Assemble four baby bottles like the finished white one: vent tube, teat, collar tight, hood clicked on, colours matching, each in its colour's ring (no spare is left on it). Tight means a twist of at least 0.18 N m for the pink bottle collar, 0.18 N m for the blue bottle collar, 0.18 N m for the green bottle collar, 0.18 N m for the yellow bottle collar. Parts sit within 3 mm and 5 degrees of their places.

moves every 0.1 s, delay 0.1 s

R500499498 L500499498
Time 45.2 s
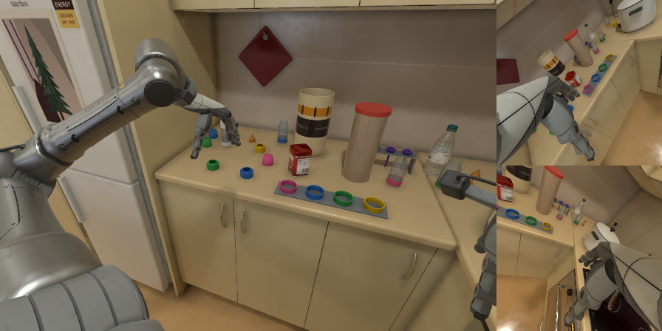C531 R579574301500600500574500567103t509490633i525612635m507613635r489613631e624510226 L479569386500600500426500433104t509510633i525388635m507387635r489387631e391564337 E548531

E490500
E466499
E432499
E401498
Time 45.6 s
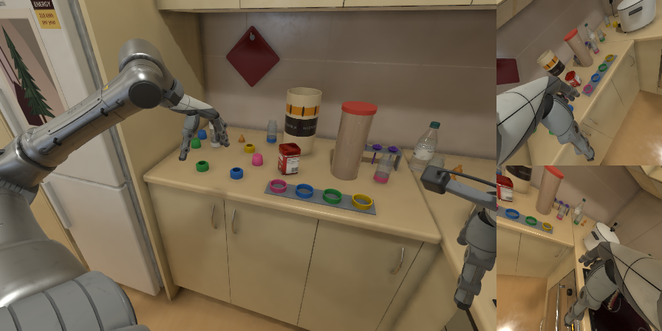C531 R569574310500600500565500576103t509490633i525612635m507613635r489613631e623510241 L460570382500600500435500424104t509510633i525388635m507387635r489387631e378564323 E541531

E383498
E382497
E398498
E430499
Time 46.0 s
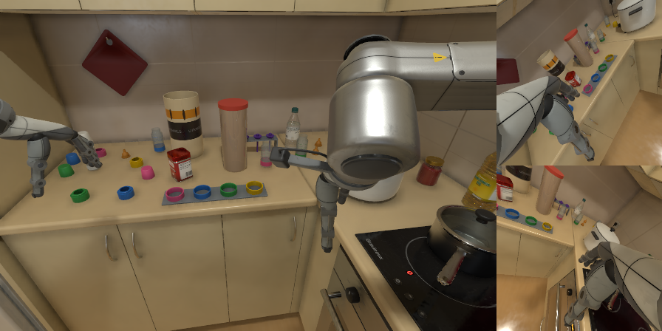C531 R521574333500600500521500598103t509490633i525612635m507613635r489613631e601510298 L391570344500600500479500402104t509510633i525388635m507387635r489387631e347564254 E512530

hold
hold
hold
hold
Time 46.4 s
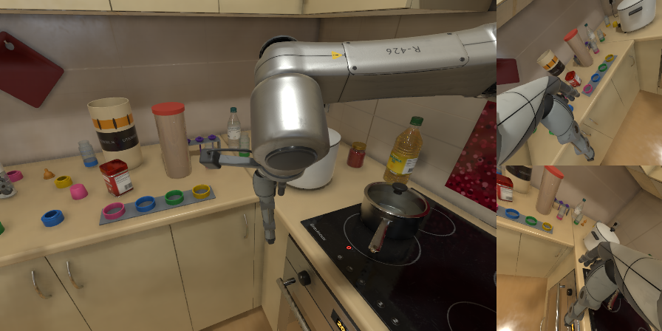C531 R507574335500600500508500600103t509490633i525612635m507613635r489613631e591510311 L376570329500600500491500400104t509510633i525388635m507387635r489387631e345564234 E505530

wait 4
Lr499511501
Lr499545493
Li501500500r500563468
Lr501554444
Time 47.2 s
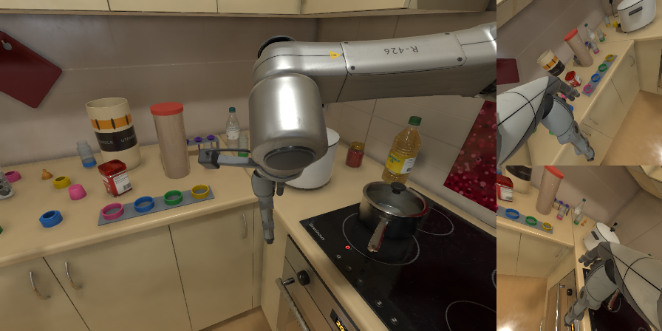C531 R507574335500600500508500600103t509490633i525612635m507613635r489613631e591510311 L376570329500600500492500400104t509510633i525388635m507387635r487432623e345564234 E505530

Lr502525450
hold
Lr500500492
Lr500499497
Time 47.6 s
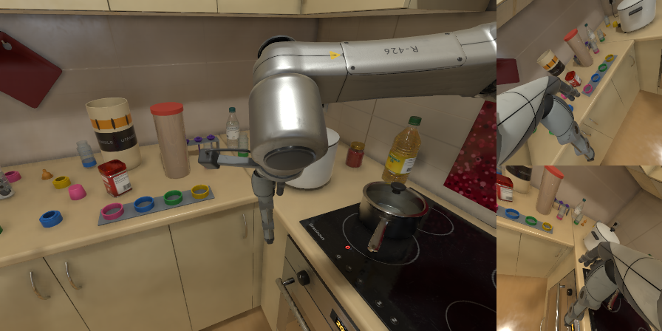C531 R507574335500600500508500600103t509490633i525612635m507613635r489613631e591510311 L376570329500600500492500400104t509510633i526388635m507387635r489457572e345564234 E505530

hold
Rr500489501
Rr499455493
Ri501500500r499437468
Rr500447443
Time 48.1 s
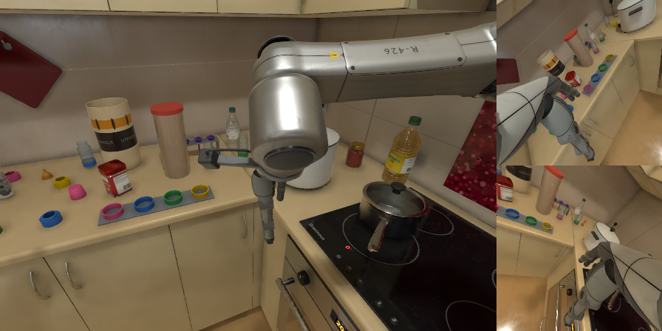C531 R507574335500600500508500600103t509490633i525612635m507613635r488568623e591510311 L376570329500600500492500400104t509510633i526388635m507387635r489456571e345564234 E505530

Rr501476449
hold
hold
R502500499t500502501i500499500 L502499499501501501500t500498501i500501500
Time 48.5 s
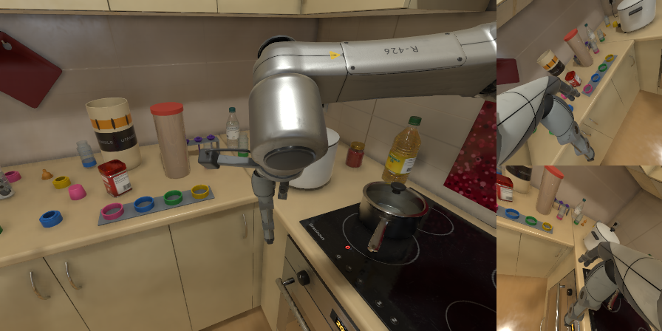C531 R507574335500600500508500600103t509490633i526612635m507613635r489544572e591510311 L376570329500600500492500400104t509510633i526388635m507387635r489456571e345564234 E505530

R509500498500501500500t501506501i500496501m500496500 L505502504502504503500t501494501i500504501m500504500
R518500496500502500500t501509501i500493500m500493500 L509505509504508506500t501491501i500508501m500507500
R528503495500502500500t502510500i500491500m500490500 L515508516506512509500t502490500i500510500m500510500
R537506494500503500500t501507500i500490500m500489500 L519511523509516512500t501493500i500510500m500511500
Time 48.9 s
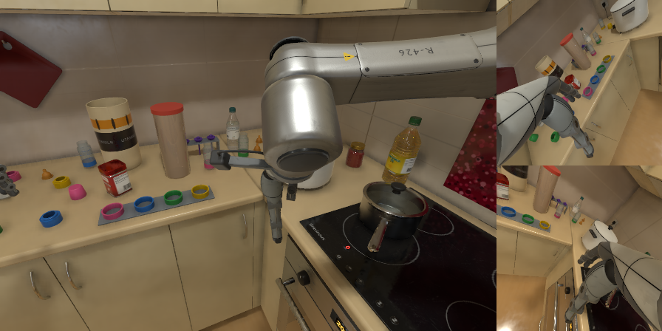C531 R514575334500600500510500599090t510498635i526604636m507606635r489544572e598511308 L380572334492600506480504402090t510502635i526396636m506394635r489456571e345563235 E505530

R545509492500504500500i500490500m500489500 L521511531513520515500i500509499m500511500
R549511490500504500500t501502499i500489500m500489500 L522510539517523517500t501498499i500510500m500511500
R550511488500504500500t501506500i500491500m500494500 L522506545521524519500t501494500i500504500m500505500
R550511487500504500500t501509500i500496500m500495500 L521502549525525520500t501491500i500505500m500505500
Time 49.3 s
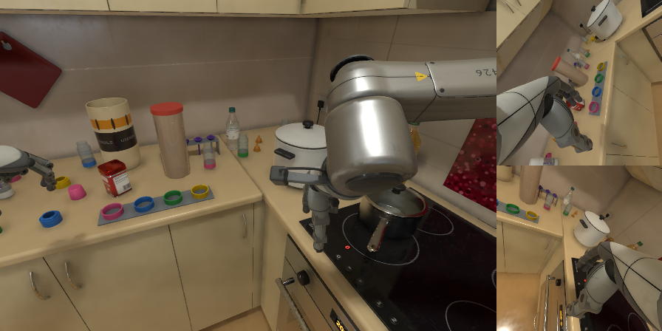C531 R534580330500600500516500599071t511504634i526591636m506593635r489544572e616515297 L387577352473590533447515417072t511496634i526408636m506407635r489456571e345558242 E505530

R549510487500504500500t500502500m500498500e540507463 L520496550527525521500t500498500i500502500m500502500
R549509486499504499500t500514499i499492499m500490498r500500498 L519490549528523522500t500486500i499510500m500509499r500500498
R549508485499505499500t500500499i500499500m500498500r500499500 L519486546528522523500t500500499i500502500m500502500r500501500
R550507484500505500500t500503500 L520485542528522523500t500497500
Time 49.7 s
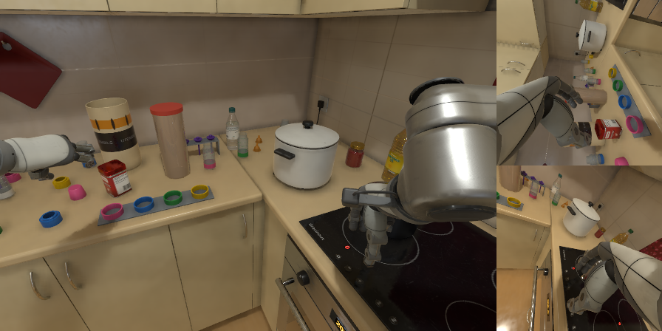C531 R556585325500600500523500597054t513515634i525585635m506586634r489544571e634519279 L395572376466558574417518448055t513485634i525414636m506414635r489456570e346557252 E505530

R550505483500504500500r500500501 L523484536528523524500
R550503483500504500500 L527485530527523526500t500499500
R549501483500505500500 L530487524526523527500
R548500484500504499500 L533490518524523527500
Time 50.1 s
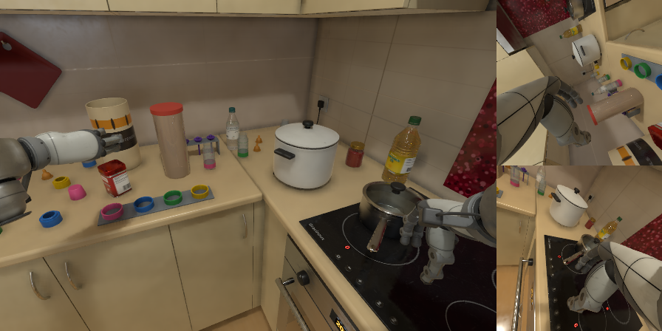C531 R578586318499600501529500596060t512513634i526589636m506589635r489543572e647522252 L407564391482513598402495483059t512487634i526411635m506411635r489457571e348565263 E505530

R543499487499503499500 L535496512522523528500
R536498489500503500500 L535500507520524528500
R526499492500502500500 L533505502517524528500
R518499494500501500500 L531509497514523527500
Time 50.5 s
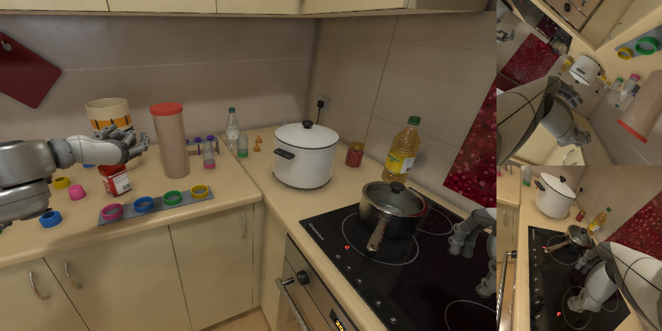C531 R593586314500600500533500595060t512513634i526589636m506589635r489543572e649524231 L424563395518483597411455509059t512487634i526411635m506411635r489457571e351557273 E505530

R511500497500501500500 L528514494512523528500
R506501498500501500500 L526518490511524530500
L522522487510525531500
L517526484508526532500
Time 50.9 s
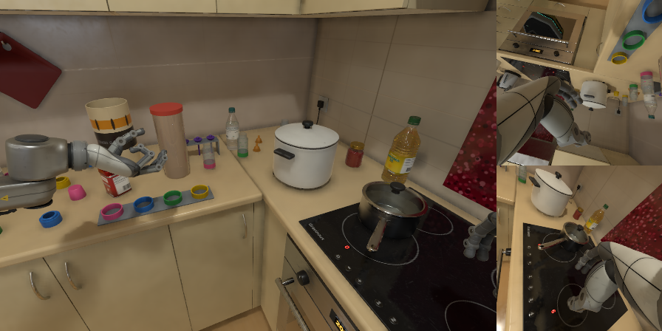C531 R597587313500600500534500594060t512513634i526589636m506589635r489543572e649524227 L437571391558484580445419523059t512487634i526411635m506411635r489457571e355545280 E505530

L510527482506526534500
L504526481505526535500
L495524481503525535500
L488521480502524536500
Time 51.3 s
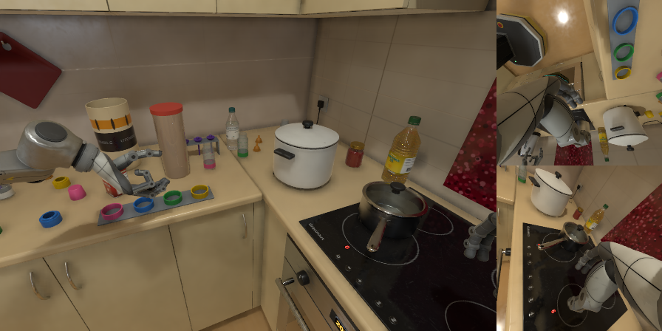C531 R596587313500600500534500594060t512513634i526589636m506589635r489543572e649524227 L440585382585515551502403526059t512487634i526411635m506411635r489457571e359538286 E505530

L481516479502523536500e512477511
L475510479501523537500
L469501478500522537500
L466493478499521538500
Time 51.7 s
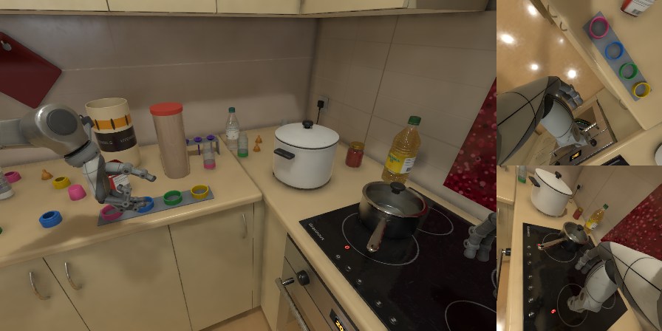C531 R596587313500600500534500594060t512513634i526589636m506589635r489543572e649524227 L429592371577559523558419513059t512487634i526411635m506411635r489457571e362528288 E505530

L465484476499521538500
L466476475499521538500
L469470474500520536500
L474468474500518533500
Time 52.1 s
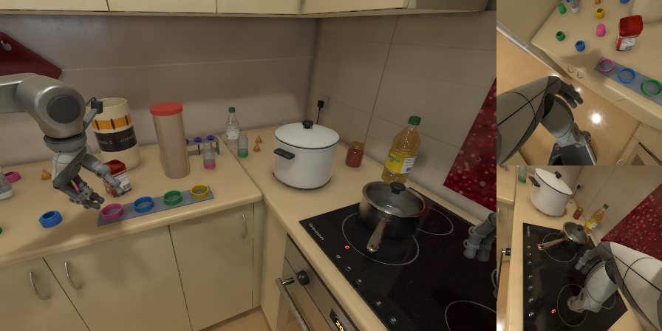C531 R596587313500600500534500594060t512513634i526589636m506589635r489543572e649524227 L412584359539592504592462489059t512487634i526411635m506411635r489457571e364520285 E505530

L482470476500515528500e505482494
L488473479500513523500e505484495
L492479484500511517500
L495485488500508512500
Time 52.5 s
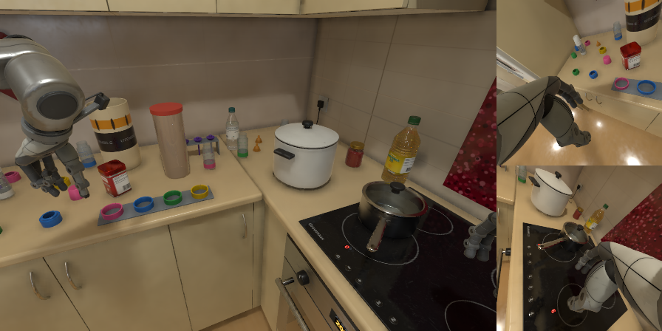C531 R596587313500600500534500594060t512513634i526589636m506589635r489543572e649524227 L405573351506600501595494469059t512487634i526411635m506411635r489457571e365514282 E505530

L498492493500504507500
hold
hold
hold
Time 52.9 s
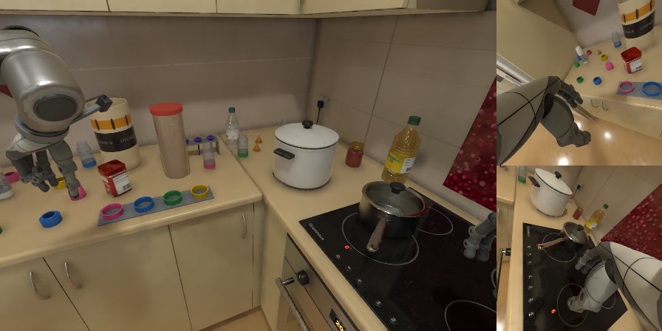C531 R596587313500600500534500594060t512513634i526589636m506589635r489543572e649524227 L404571349500600501594500466059t512487634i526411635m506411635r489457571e365513281 E505530

hold
R500499498
R500499497 L499499497
R500499497 L499498497
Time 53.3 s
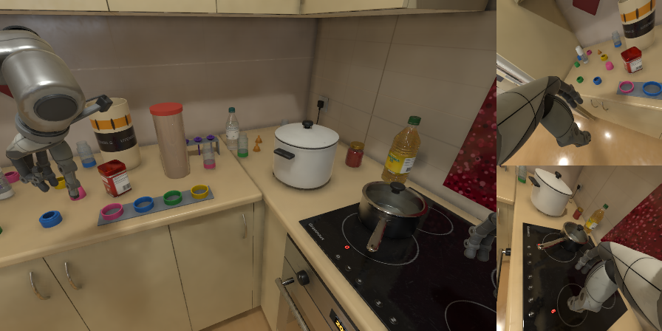C531 R597587312500600500534500594060t512513634i526589636m506589635r489543572e649524226 L404571349500600500594500466059t512487634i526411635m506411635r489457571e365513281 E505530

hold
L500499498
R500499499
hold
L501498496500502500500
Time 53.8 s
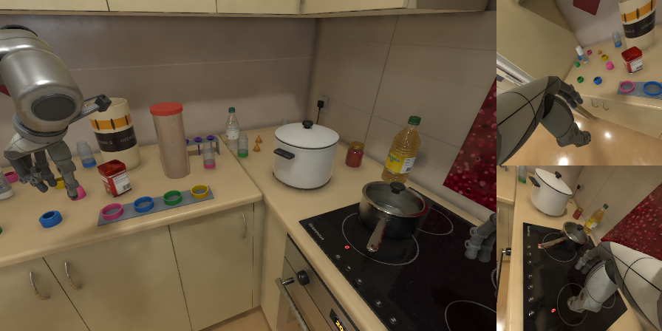C531 R597587312500600500534500594060t512513634i526589636m506589635r489543572e649524226 L404571349500600500594500466059t512487634i526411635m506411635r489457571e365513281 E505530

L504494489500505500500
L507487481500509500500
L509478473499512500500
L510471467499514500500
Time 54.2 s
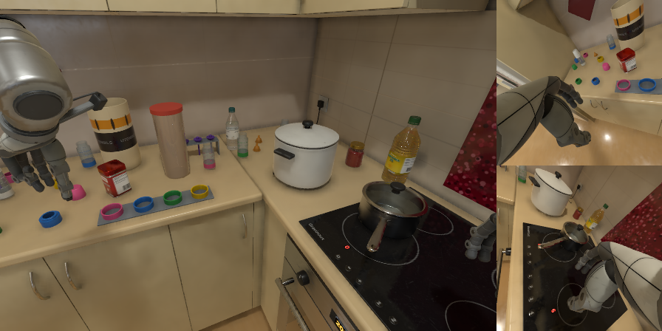C531 R597587312500600500534500594060t512513634i526589636m506589635r489543572e649524226 L407566341500600500589500454059t512487634i526411635m506411635r489457571e362513275 E505530

L510466464500516500500
L510464461499515500500
L510465458499514499500
L510469459499513499500
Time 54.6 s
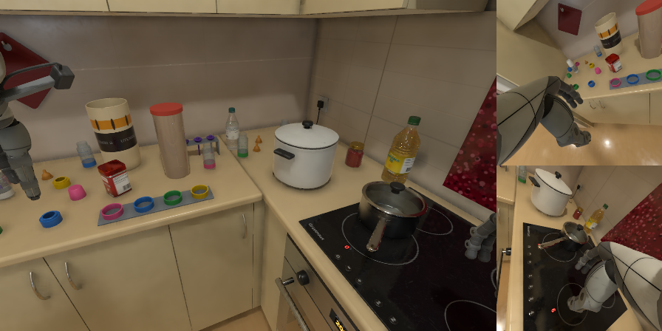C531 R597587312500600500534500594060t512513634i526589636m506589635r489543572e649524226 L411551325500600501576500435059t512487634i526411635m506411635r489457571e358513263 E505530

L508474462499511500500
L507480468499509500500
L506487476499506500500
L504493484499504500500
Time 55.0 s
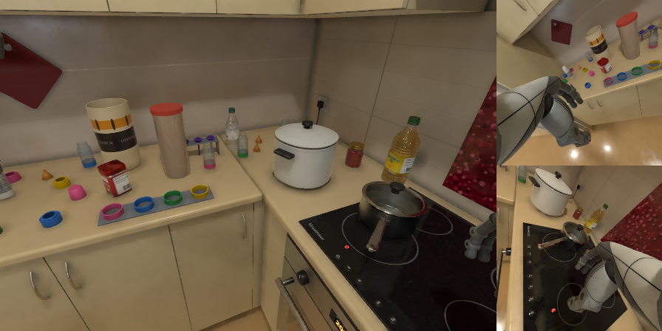C531 R597587313500600500534500594060t512513634i526589636m506589635r489543572e649524227 L415542311500600501567501426059t512487634i526411635m506411635r489457571e356514257 E505530

L502496490499503500500
L501498494
L500499496499501499500
hold
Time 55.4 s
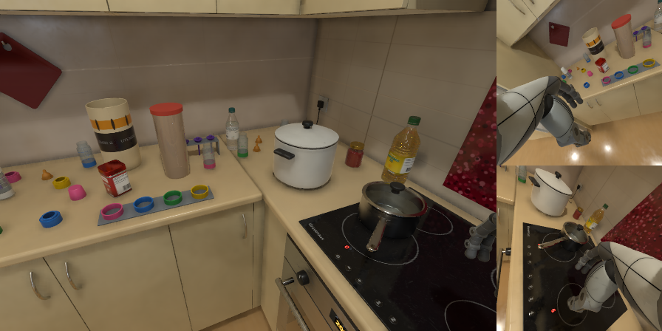C531 R597587313500600500534500594060t512513634i526589636m506589635r489543572e649524227 L415541308500600500564500423059t512487634i526411635m506411635r489457571e356514256 E505530

hold
hold
B501501501
B506503504
B513507508
